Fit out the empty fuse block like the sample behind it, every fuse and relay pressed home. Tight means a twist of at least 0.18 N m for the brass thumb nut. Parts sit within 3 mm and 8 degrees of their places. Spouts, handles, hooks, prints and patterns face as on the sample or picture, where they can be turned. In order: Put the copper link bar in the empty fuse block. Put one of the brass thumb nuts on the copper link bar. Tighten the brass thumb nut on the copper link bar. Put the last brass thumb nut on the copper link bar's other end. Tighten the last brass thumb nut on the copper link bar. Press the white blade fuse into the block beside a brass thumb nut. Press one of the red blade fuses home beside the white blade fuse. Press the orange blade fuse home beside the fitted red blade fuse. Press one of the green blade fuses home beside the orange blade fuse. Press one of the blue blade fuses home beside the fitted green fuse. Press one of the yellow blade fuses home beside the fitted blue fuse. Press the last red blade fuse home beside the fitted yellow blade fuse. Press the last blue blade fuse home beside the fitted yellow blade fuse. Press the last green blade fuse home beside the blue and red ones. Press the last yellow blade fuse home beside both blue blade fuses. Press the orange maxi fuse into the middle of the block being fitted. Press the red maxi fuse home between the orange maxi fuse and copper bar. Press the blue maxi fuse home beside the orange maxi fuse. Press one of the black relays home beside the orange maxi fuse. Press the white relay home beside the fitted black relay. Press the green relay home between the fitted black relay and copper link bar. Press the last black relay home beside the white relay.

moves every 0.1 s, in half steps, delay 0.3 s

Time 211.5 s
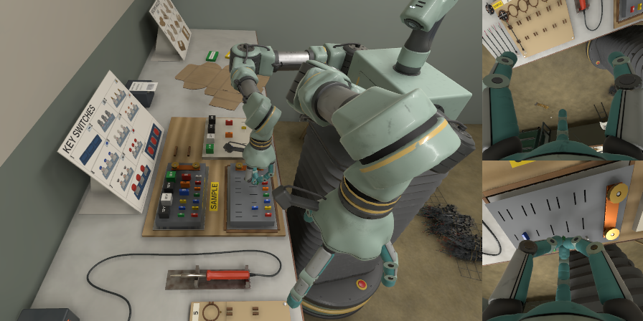C544 R517667393500600501551499586000t500491645i504506644m495506643e509601459 L537601300500600500479500598142t500582647i571459647m429459647e538568366

R499526452498456499500
R499524471498474499500
hold
R501504498499494502500
hold
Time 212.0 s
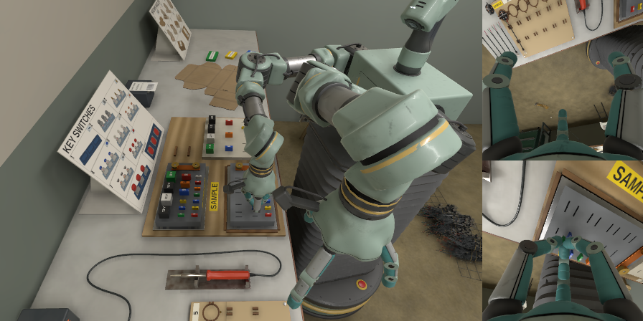C544 R516671374500600501500499600000t500491645i504506644m495506643e514601444 L537601300500600500479500598142t500582647i571459647m429459647e538568366

R503498503
hold
hold
hold
R502496505
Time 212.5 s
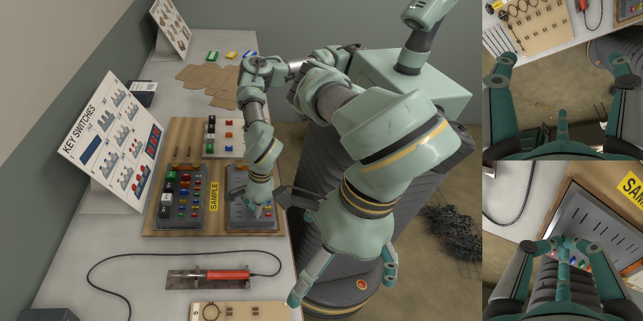C544 R516672374500600500497500600000t500491645i504506644m495506643e514602443 L537601301500600500479500598142t500582647i571459647m429459647e538568366

hold
R501496507
hold
hold
hold
hold
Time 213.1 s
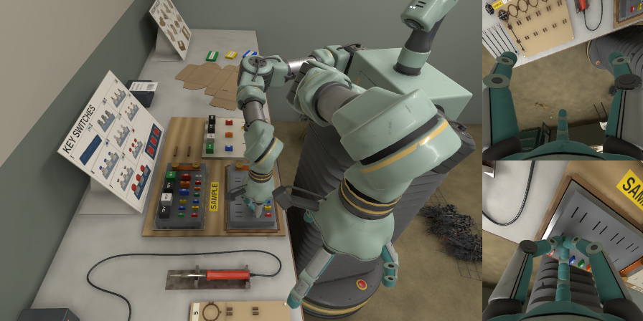C544 R516672374500600500497500600000t500491645i504506644m495506643e514602444 L537601300500600500479500598142t500582647i571459647m429459647e538568366

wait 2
R502502501
R503506499
R503510499
R502512501e500520500
R501518503
R503522503
R501520503
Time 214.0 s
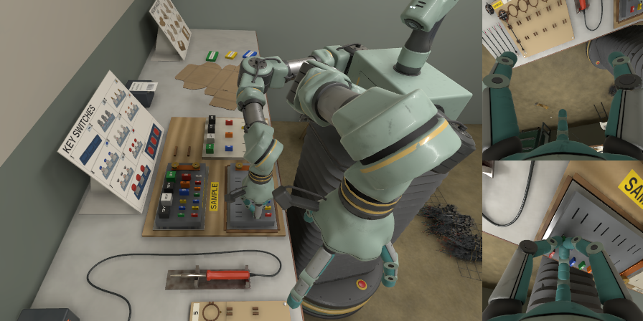C544 R516674374500600500497500600000t500492645i504506644m495506643e514603443 L537601300500600500479500598142t500582647i571459647m429459647e538568366

hold
Rt500536470
hold
R503514503
hold
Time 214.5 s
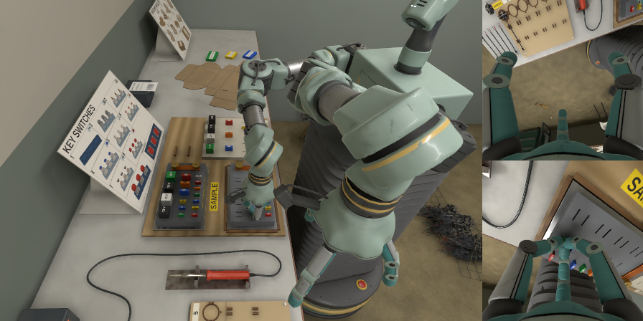C544 R516675374499600500497500600000t500492645i504506644m495506643e514605443 L537601301500600500479500598142t500582647i571459647m429459647e538568366

R503518503
R503524503
R503528503
hold
R503518503
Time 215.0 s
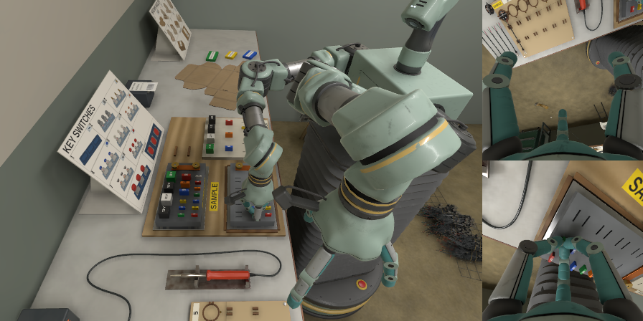C544 R516676374499600500497500600000t500492645i504506644m495507643e514605443 L537601301500600500479500598142t500582647i571459647m429459647e538568366

R503504503
R503496503
R503494503
hold
hold
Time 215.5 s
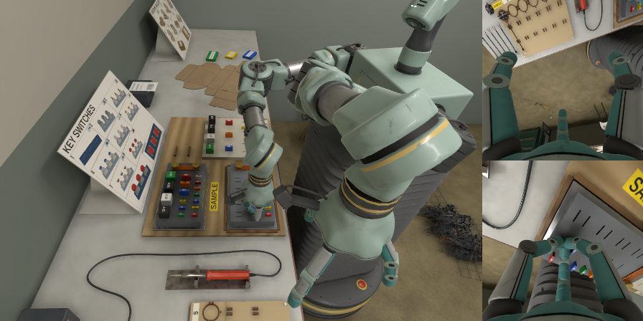C544 R516675374500600500497500600000t500492645i504506644m495507643e514605443 L537602300500600500479500598142t500582647i571459647m429459647e538568366

hold
hold
R501498503t500529479i469479468m529480471
R501496503t500511494i488492491m512492492
R501482503t500499500i501500500m499500500
R502466505t500498500i501501500m499501500
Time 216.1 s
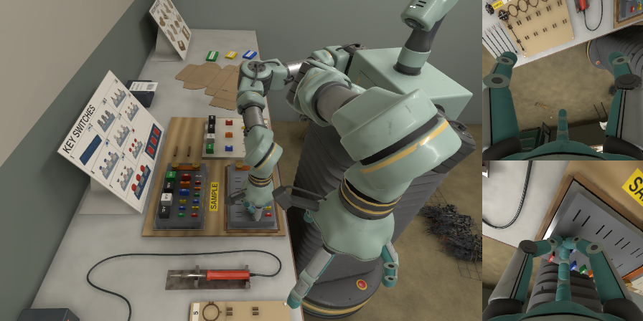C544 R516675374500600500497500600000t500492645i504506644m495506643e514605443 L537601300500600500479500598142t500582647i571459647m429459647e538567366

R501456518t500498499i502501500m498501500
R500454535t500497499i502502499m497502499
R499468565t500491501i509504501m492503501
R495482594t500491501i510503501m491503502
R492494621t500493501i509502502m492502503
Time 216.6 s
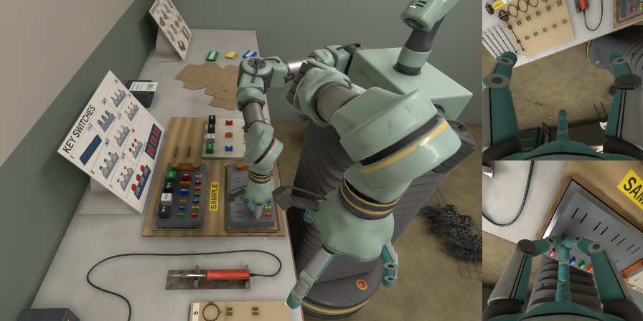C544 R516670376499600500497500600006t500488645i508508645m492508644e513601446 L537601300500600500479500598142t500582647i571459647m429459647e538567366

R491498639m495501502
R491498648i503501501m497501501e476502644
R491496650t500499500e485504648
R491498650
R492498651m499500500
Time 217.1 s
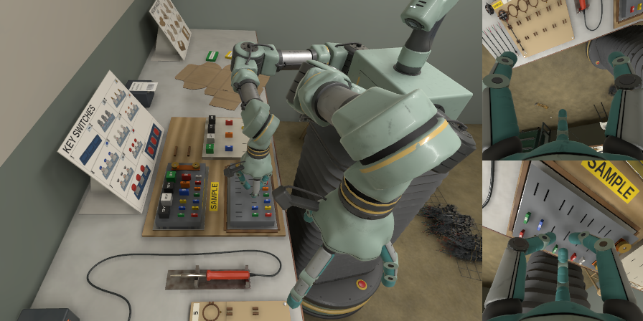C544 R514668401499600500497500600025t500479646i518511646m483511646e507598470 L537601301500600500479500598142t500582647i571459647m429459647e538567366

R492498651
R492498651
R491498650
R491498650
R491498648501498498500
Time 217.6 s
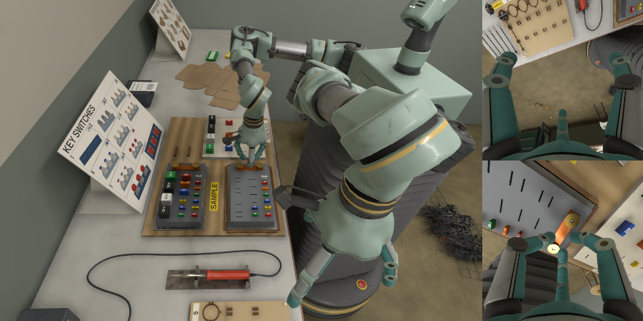C544 R512668430499600500497500600027t500478646i519511647m481511646e509598502 L537601301500600500479500598142t500582647i571459647m429459647e538568366

R491498648
R493500640
R495506630
R495520609
R495532589502500501500
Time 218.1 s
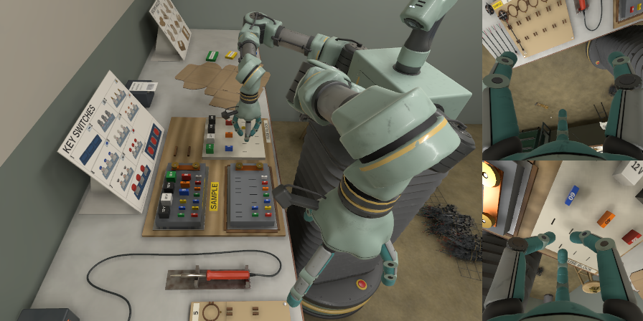C544 R510668462500600499496501600027t500478646i519511647m481511646e523597533 L537601301500600500479500598142t500582647i571459647m429459647e538568366

R498538562
R498534540
R500522520
hold
hold
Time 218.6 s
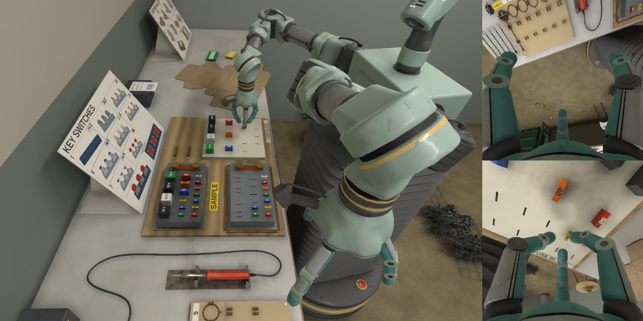C544 R509673482500600500496500600027t500478646i519511647m481511646e534601547 L537601301500600500479500598142t500582647i571459647m429459647e538568366

R503498499
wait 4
R502496496
hold
R502496496
hold
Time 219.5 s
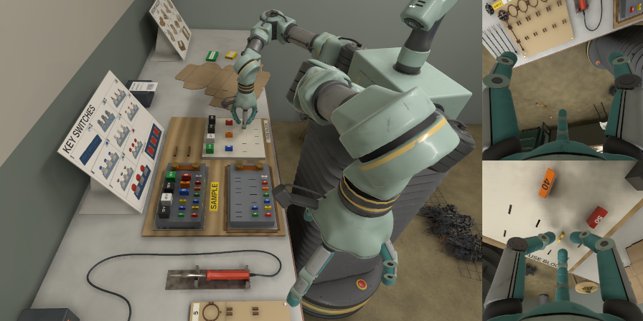C544 R509676484500600500496500600027t500478646i519511647m481511647e535602548 L537601301500600500479500598142t500582647i571459647m429459647e538568366

hold
R503506497t500504500i496497500m504498500
R503516497
R503518497t500504500i496497500m504498500
R503514499t500504500i495497500m504497500
R503508499t500504500i495497500m504497500
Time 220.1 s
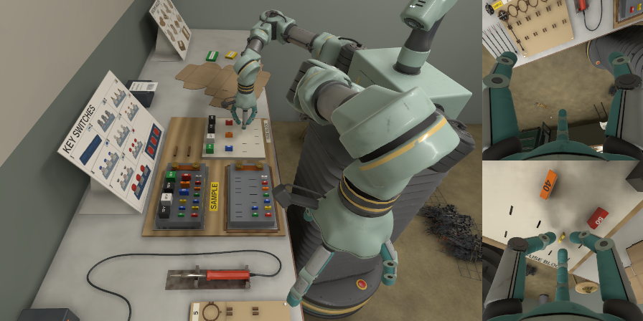C544 R509677483500600500496500600021t500482646i516509647m484509647e534602547 L537601301500600500479500598142t500582647i571459647m429459647e538568366

Rt500504500i495497500m504497500
Rt500504501i495497500m505497500
Rt500504501i495497500m505498500
Rt500506497i490495495m509495495
Rt500521486i473484478m526484479
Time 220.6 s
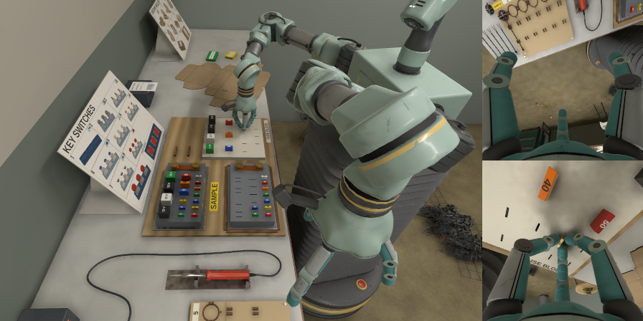C544 R509679483500600500496500600010t500486647i511506647m488506647e534604547 L537601301500600500479500598142t500582647i571459647m429459647e538568366

R503496499t500533473i462477457m537478459
R503482499t500535470i462476451m538477453
R502468496500502500500i462475452m538476454
R502450486500512500500t500533473m537476455
R504440469500528500500i463475453
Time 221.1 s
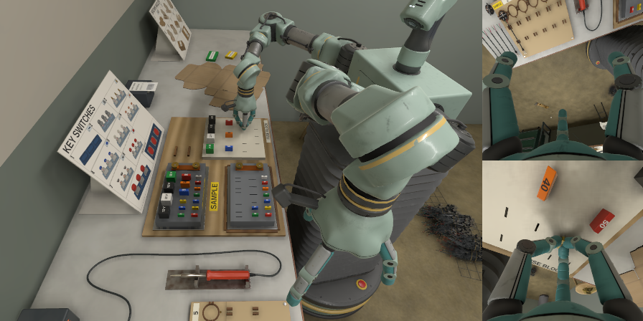C544 R509679484500600500496500600000t500491644i504506645m495506644e534603547 L537601301500600500479500598142t500582647i571459647m429459647e538568366

R507448442500552500500
R509464417500574500500
R510482394500596500500
R512492379500612500500e423516396
R512496368500620500500e423522385
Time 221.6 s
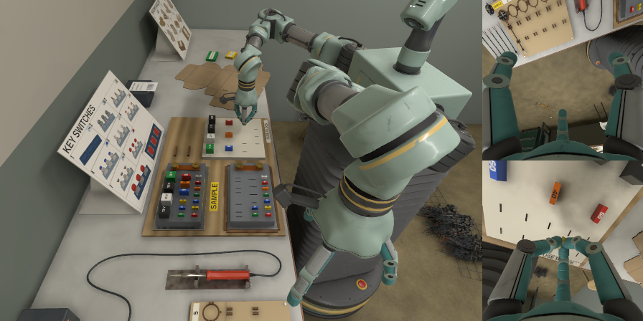C544 R509669473500600500529500596000t500491644i504506644m495506644e529600542 L537601301500600500479500598142t500582647i571459647m429459647e538568366

R514498365500624500500e429526376
R514498365499624502500e437534371 Le502504496
R516498365499626502500
R513496367497626501500
R513498367498626499500
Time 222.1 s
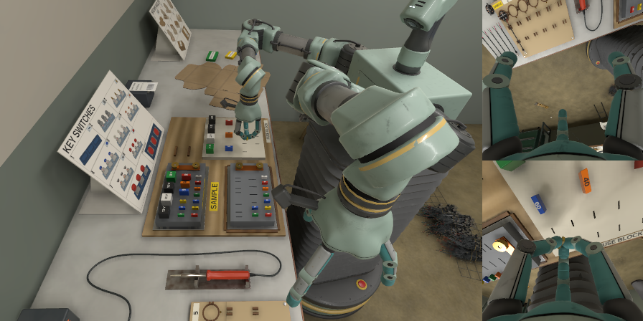C544 R511669448500600501588500547000t500491644i504506644m495506644e514604518 L537602301500600500479500598142t500582647i571459647m429459647e538568366

R513498367498626499500
R513498367500626500500
R513498367499626502500
R514498369499624502500
R514498375499618502500
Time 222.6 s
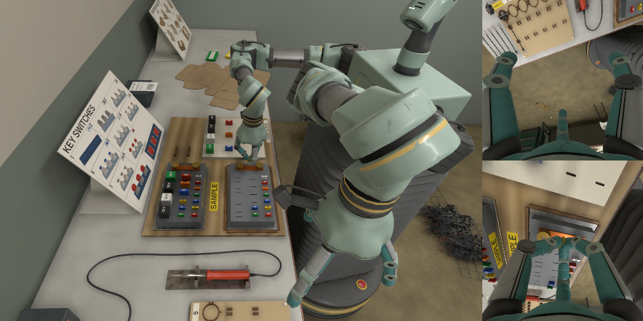C544 R513668419500600500591500458000t500491644i504506644m495506644e506613489 L537601301500600500479500598142t500582647i571459647m429459647e538568366

R512498385497608501500
R510502404497592501500
R509508423498576499500
R507514447500554500500
R505518467500536500500
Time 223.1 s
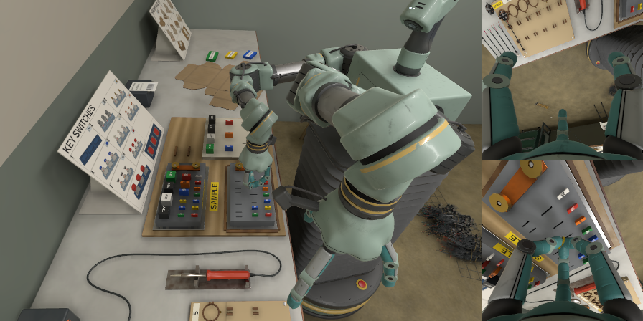C544 R516669391500600500524500403000t500491644i504506644m495506644e509619462 L537601300500600500479500598142t500582647i571459647m429459647e538568366

R503514484499518502500
hold
hold
hold
hold
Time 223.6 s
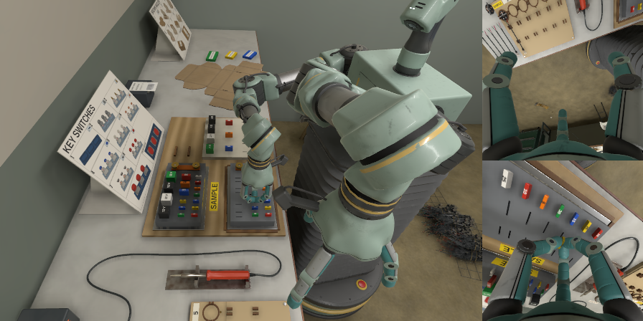C544 R516672385500600500503500400000t500491644i504506644m495506644e511623454 L537601301500600500479500598142t500582647i571459647m429459647e538568366

hold
hold
R500498504
hold
R502498505
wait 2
R501496503
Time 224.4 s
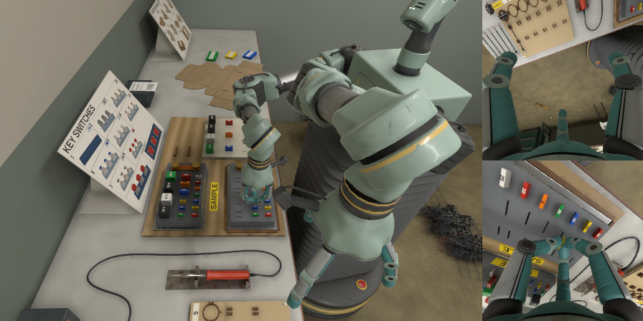C544 R516672385500600500503500400000t500491644i504506644m495506644e511623455 L537601300500600500479500598142t500582647i571459647m429459647e538568366

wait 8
R504502502
R506506502
R506510502
R505510504
R503516503
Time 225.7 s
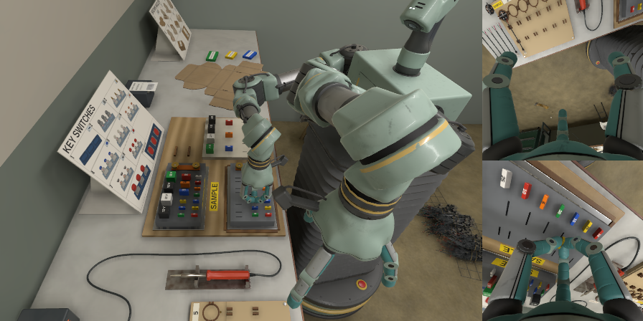C544 R516672385500600500503500400000t500491644i504506644m495506644e511624455 L537601300500600500479500598142t500582647i571459647m429459647e538568366

R503522503
R501520503
R501518503
hold
Rm537476456
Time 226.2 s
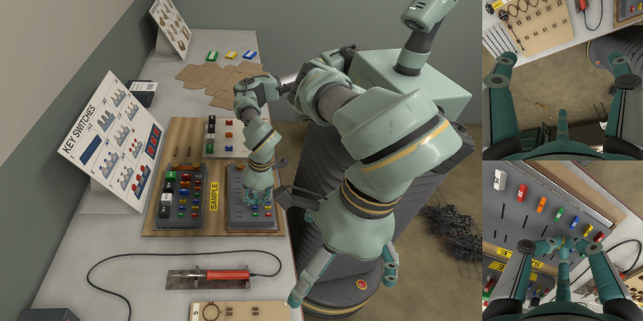C544 R517675385499600500503500400000t500492644i504506644m495506644e512625455 L537601301500600500479500598142t500582647i571459647m429459647e538568366

hold
hold
R501526503
R501534503
hold
